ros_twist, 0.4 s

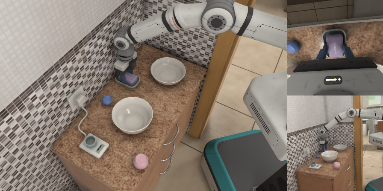R 434 616 31, 0 0 -100, 71 -71 0, 52. Camera -324 724 902, 58 -14 -80, -24 -97 0

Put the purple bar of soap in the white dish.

twist: {linear: {x: 0.000, y: 0.000, z: 0.109}, angular: {x: 0.00, y: 0.00, z: 0.00}}
gripper: {position: 0.045}
